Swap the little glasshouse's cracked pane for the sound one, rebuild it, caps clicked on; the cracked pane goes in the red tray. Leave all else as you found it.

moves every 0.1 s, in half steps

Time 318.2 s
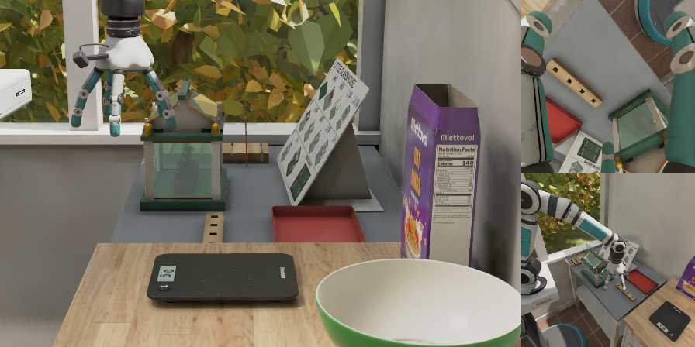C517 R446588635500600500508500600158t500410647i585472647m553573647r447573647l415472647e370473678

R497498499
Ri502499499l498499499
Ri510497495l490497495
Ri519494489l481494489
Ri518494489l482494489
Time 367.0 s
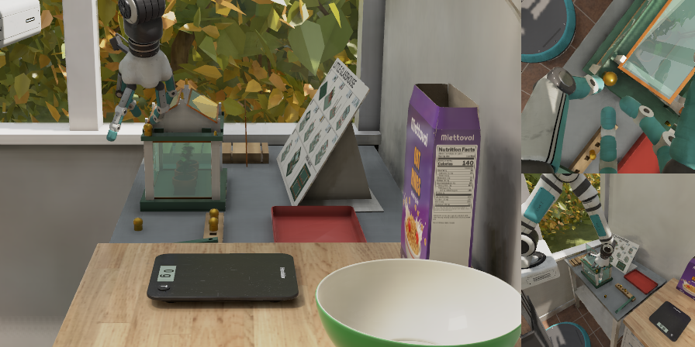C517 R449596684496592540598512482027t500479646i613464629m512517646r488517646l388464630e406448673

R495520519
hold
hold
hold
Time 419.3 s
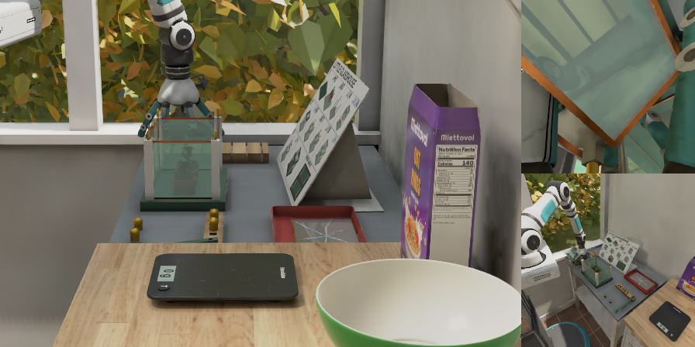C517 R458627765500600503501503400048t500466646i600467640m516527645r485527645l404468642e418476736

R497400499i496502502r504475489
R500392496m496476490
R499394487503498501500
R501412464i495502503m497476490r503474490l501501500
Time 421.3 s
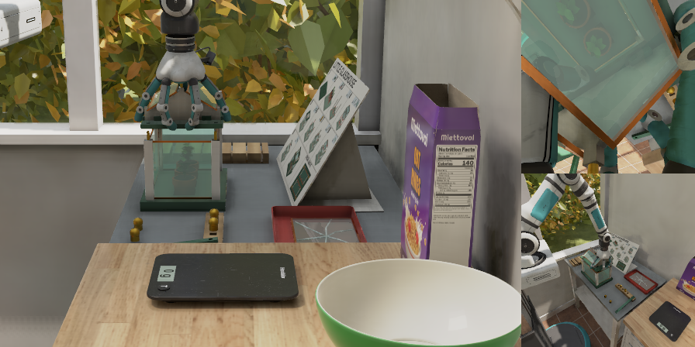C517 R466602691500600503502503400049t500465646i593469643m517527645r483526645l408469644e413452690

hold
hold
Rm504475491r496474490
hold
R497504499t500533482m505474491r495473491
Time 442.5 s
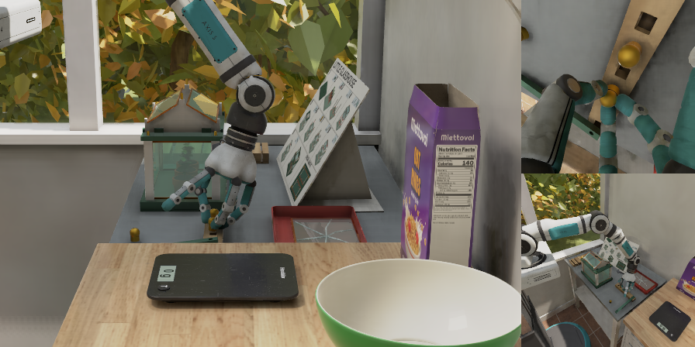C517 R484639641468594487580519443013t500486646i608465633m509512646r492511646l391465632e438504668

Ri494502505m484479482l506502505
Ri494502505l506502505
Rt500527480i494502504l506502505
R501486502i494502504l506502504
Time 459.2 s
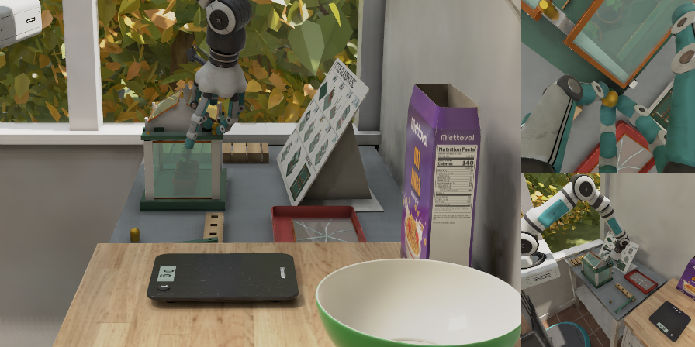C517 R483603689488594532597519482013t500487646i592470644m509513645r492511646l410471645e425467680

R496504498t500508496m496494496r504494496
R499504498t500499500m500501500r500501500
hold
Rt500500499m500501500r499501500
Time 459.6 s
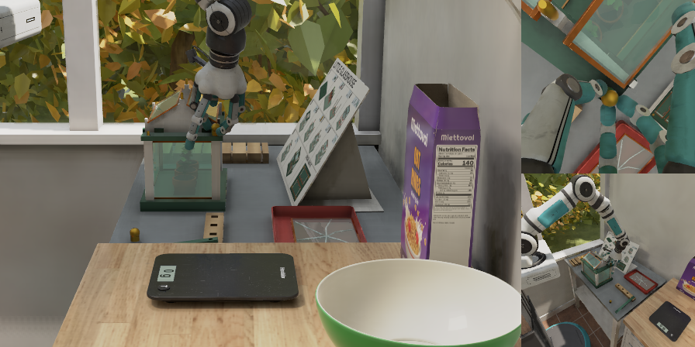C517 R484604689488594532597519482016t500484647i592470644m510514646r491512646l410471645e426467679

Rt500500499
Rt500498499m502502500r498502500
R497496499t500494500i507498496m504505500r496505500l492498496
R498488497t500492500i512496492m505506500l487496493
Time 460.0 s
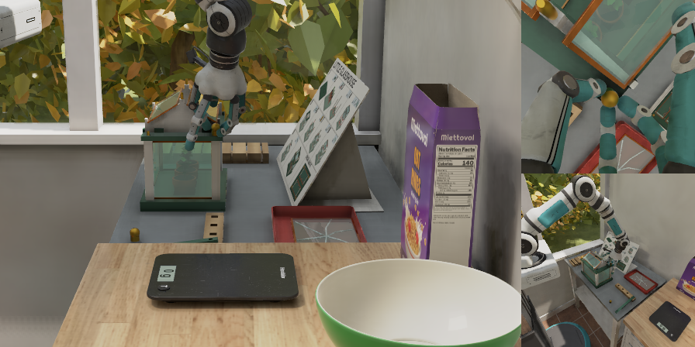C517 R484604689488594532597519482021t500482646i593470644m511516646r489514646l409471644e426467679

R499476494t500495501i513496492m503504501l487496492
R500460484i512496492m501501501r499502501l487496491
R498452471i510497492m499499501l489496491
R485466448502502499500
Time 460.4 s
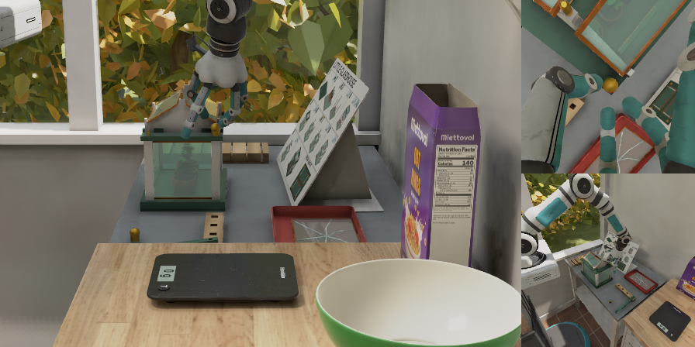C517 R484598686488594532597518482031t500477647i607465635m514520647r487518646l395466636e422463678

R472488428501504497500r500501500l494498495
R462506415501504497500i504499496
R456518412501504497500
R449532416501506497500
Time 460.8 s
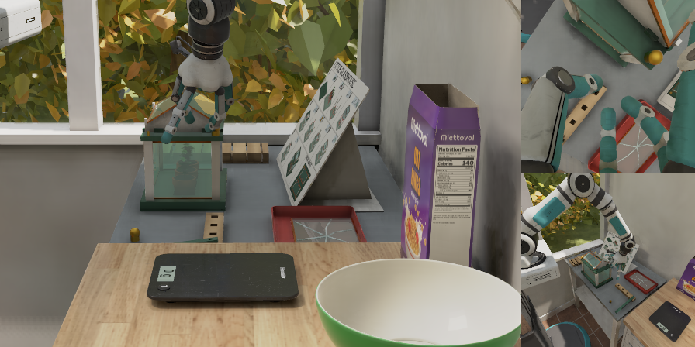C517 R476597668491594533596517479030t500477647i609465633m513519647r487519647l387464629e418462669

R446542423501506497500i502499498
R445552433499504498500
R445560440499504498500
R444566447500506496500i504499496
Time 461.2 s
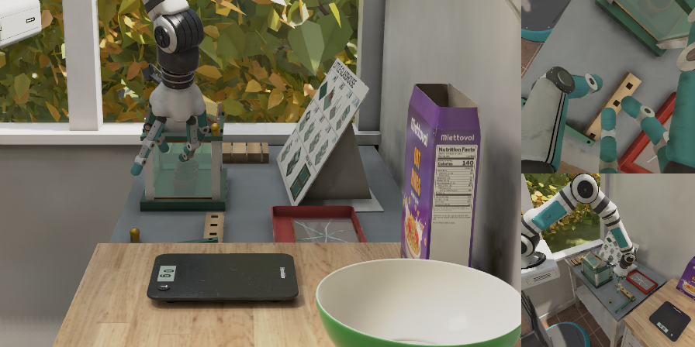C517 R466607654493594534596515476030t500477647i608465633m513519647r487519647l387464629e417466658

R443570453500506496500
R443572453499504498500
R446572453499504498500
R448568457498506497500
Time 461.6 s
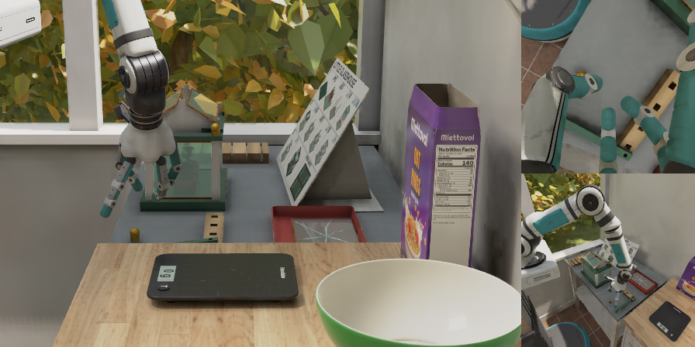C517 R454623643497594535595513473030t500477647i608465633m513519647r487519647l387464629e417475646

R452562464
R465554481499502498500
R483542499
R493522504
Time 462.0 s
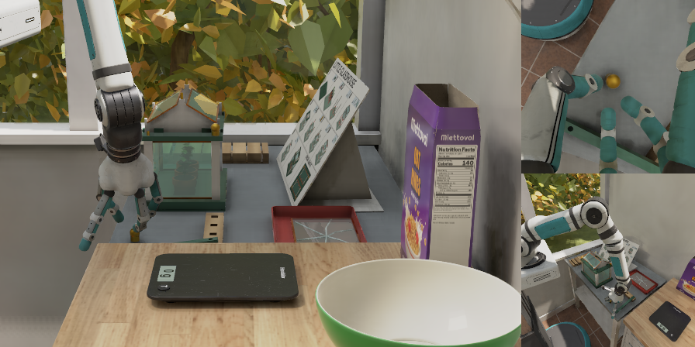C517 R446637637499594535595512470030t500477647i608465633m513519647r487519647l387464629e417484639

hold
hold
R498498501
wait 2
R499498503
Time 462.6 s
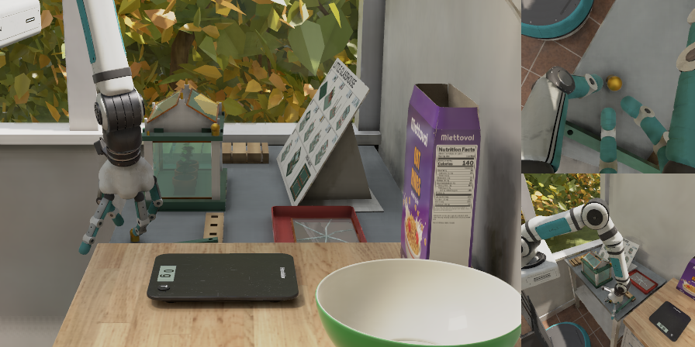C517 R445639637499594534595511470030t500477647i608465633m513519647r487519647l387464629e417485639

hold
R499498503
hold
hold
R501488502
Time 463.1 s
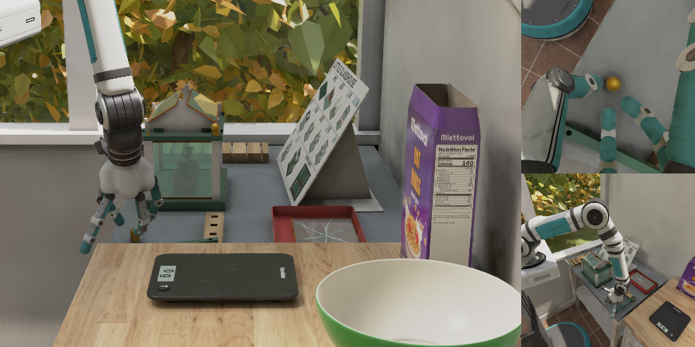C517 R446639637499594534595511470030t500477647i608465633m513519647r487519647l387464629e417485639

R503482505
R502496508
R501512509
R499510505
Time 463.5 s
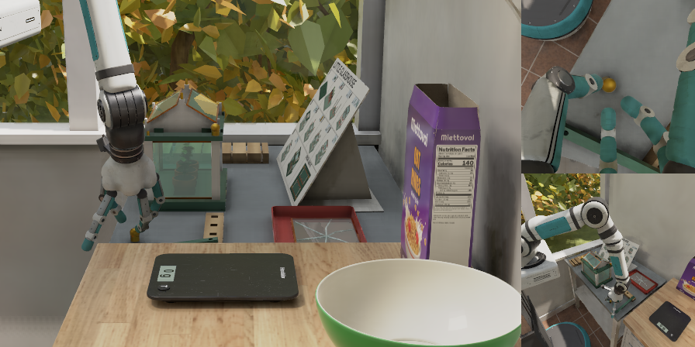C517 R447638639499594534595512470030t500477647i608465633m513519647r487519647l387464629e418484640

hold
hold
hold
hold
R497510507t500504500i505498496m498497500r502497500
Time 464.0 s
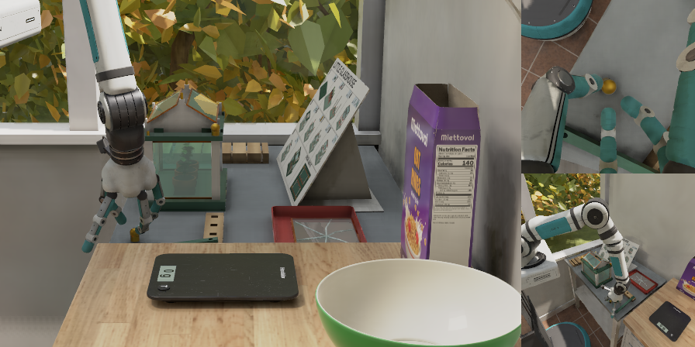C517 R446638639499594534595511470030t500477647i608465633m513519647r487519647l387464629e418484640

R496522509t500505500m497496500r503496500
R496522509t500505500m497495500r503496500
R498518508t500505500m497495500r503495500
R499512505t500505500m497495500r503495500
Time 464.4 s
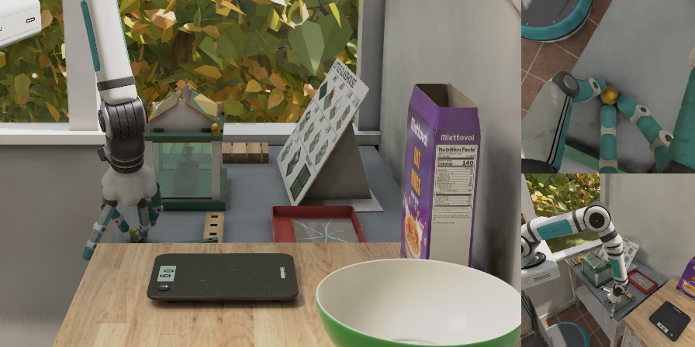C517 R446643640499594534595512470021t500482647i612463630m511515647r489515647l387464629e419488640

R499504503t500505500m496495500r503495500
Rt500502499m498498499r501499499
Rt500513492i497501503m493491493r507491493l503501502
Rt500524483i494502505m487483485r513483486l506502505
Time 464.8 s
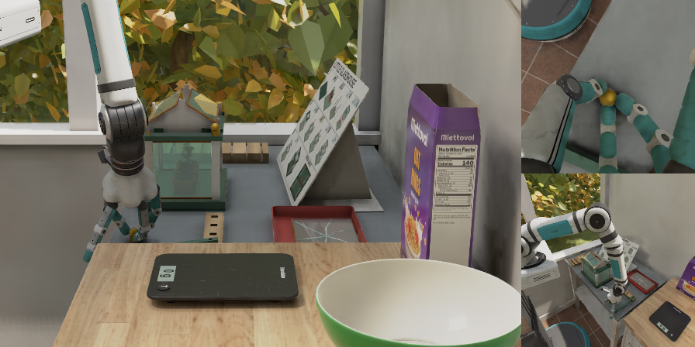C517 R446644641499594534595511470015t500484647i612463629m509512647r491513647l388464630e420489640

Rt500530477m483477480r516478481l506502505
Ri494502505l506502505
Ri494502505l506502505
R497494499t500527480i494502505l506502505
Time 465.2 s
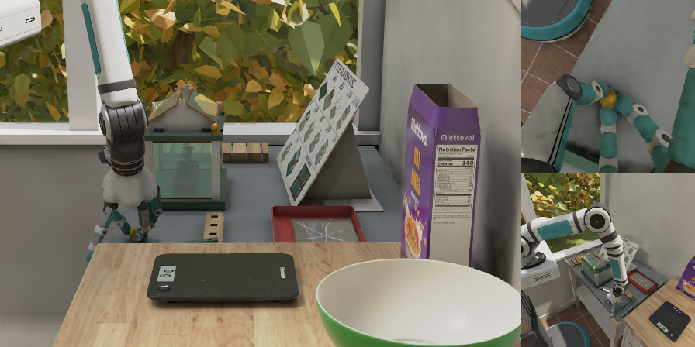C517 R446644641499594534595511470013t500487645i605466635m509512647r492512646l395466636e420489640

R498478497i494502504l506502504
R497458495i494502504l506502504
R499440505i494502504l507502504
R500428523i493502504l507502504
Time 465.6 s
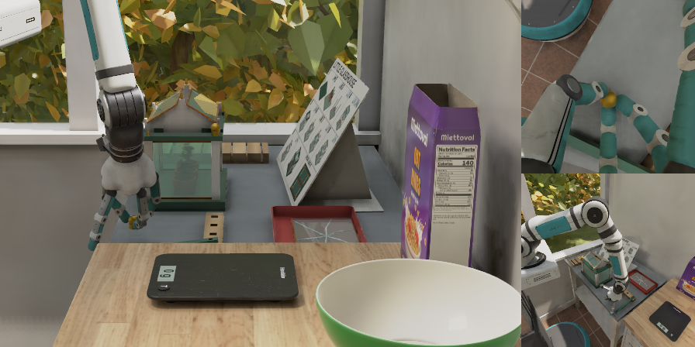C517 R446636641500594534595511470013t500487645i598468640m509512647r492512646l402468640e417482642

R501420544l507502504
R501414560l506502503
R502412564i496501502m484477480
R502412564
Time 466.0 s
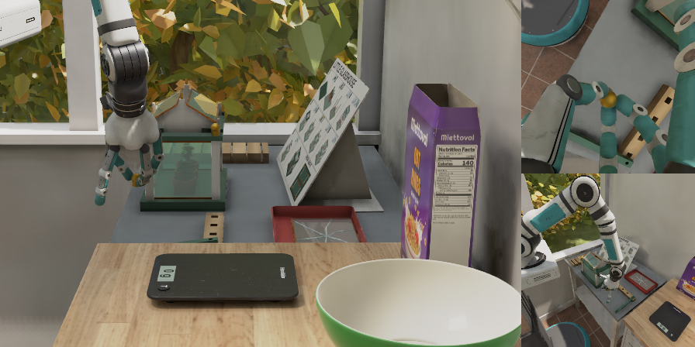C517 R447617652500594533595511470013t500487645i593470643m509512646r492512646l409471644e413464653

R501416567
R501422574t500526480i498501501l501500501
R502432583503500501500
R503446590
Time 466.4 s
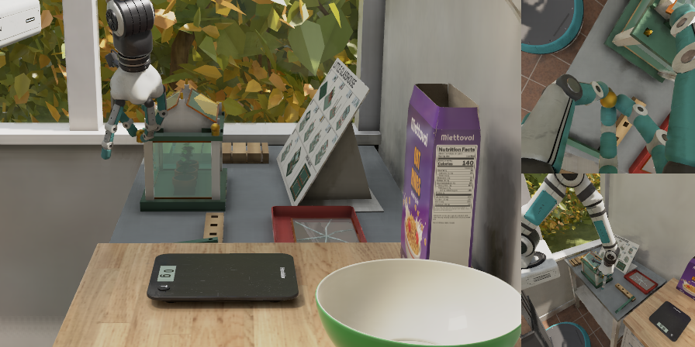C517 R447600669499594534595511470013t500487645i590471645m509512646r492512646l410471645e406450667

R502466592
R502482588
R501500560
R499512529
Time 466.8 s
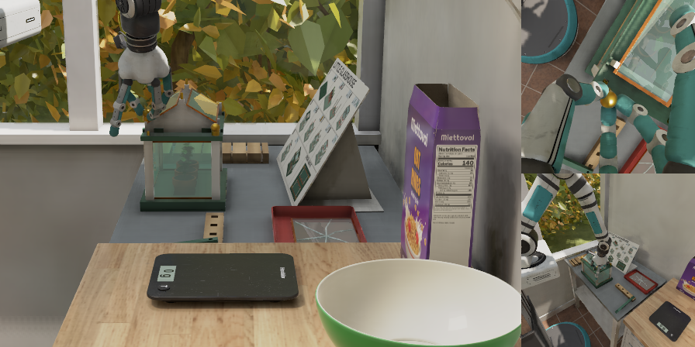C517 R448596687499594534595512470013t500487645i590471645m509512646r492512646l411471645e404446678

R498512508
hold
hold
hold
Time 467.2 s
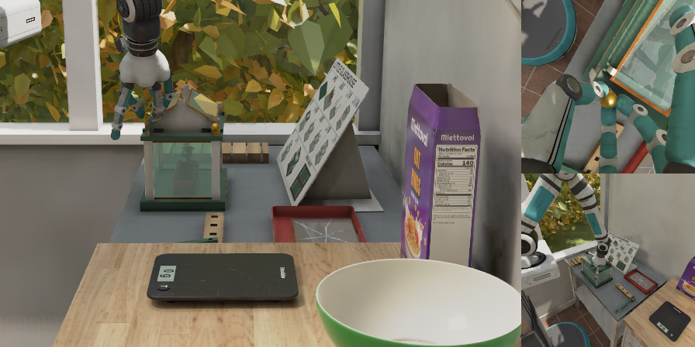C517 R448598688499594534595512470013t500487645i590471645m509512646r492512646l411471645e406447678

R497498499
hold
hold
R496498498
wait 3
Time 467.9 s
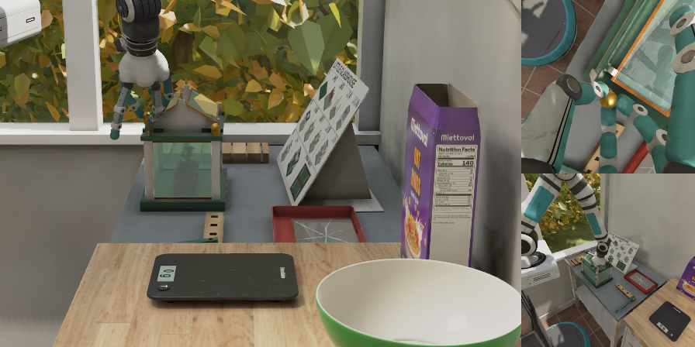C517 R448598688499594534595512470013t500487645i590471645m509512646r492512646l411471645e406447678

R499508498
R499516498
R499514498
R499510498t500526481r515478481l500500499
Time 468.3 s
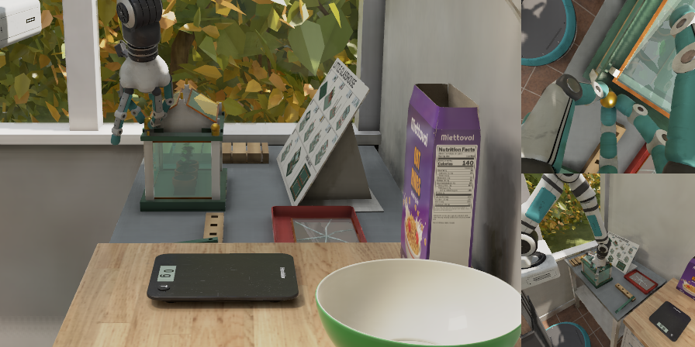C517 R448600688499594534595512470013t500487645i590471645m509512646r492512646l411471645e408449677

R497508499
R497506499
R499504498
R499504498
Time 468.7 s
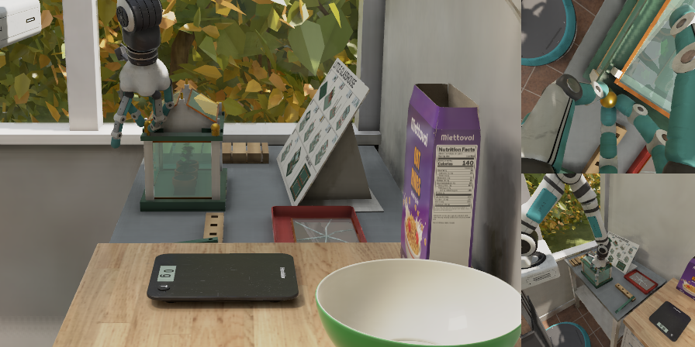C517 R448602688499594534595512470013t500487645i590471645m509512646r492512646l411471645e409450677

hold
hold
hold
R497504499
R497508499
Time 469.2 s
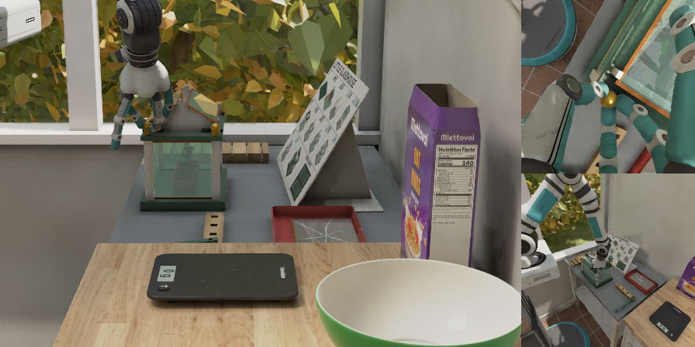C517 R448603688499594534595512470013t500487645i590471645m509512646r492512646l411471645e410451677

R497510499
R497508499m484476479
hold
hold
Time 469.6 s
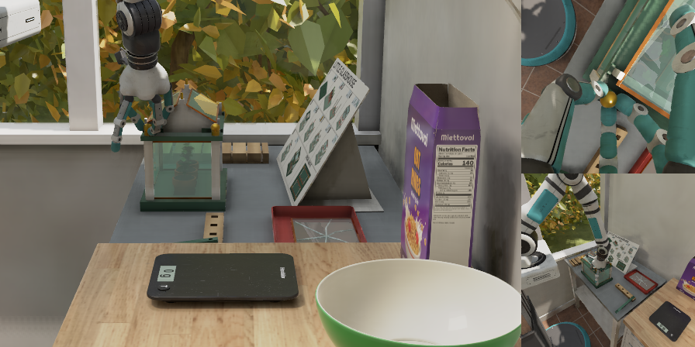C517 R448604688499594534595512470012t500486646i590471645m509511646r492512645l411471645e411451676

R497500499m483478480r514479483
R497496499
R497494499
R497492499
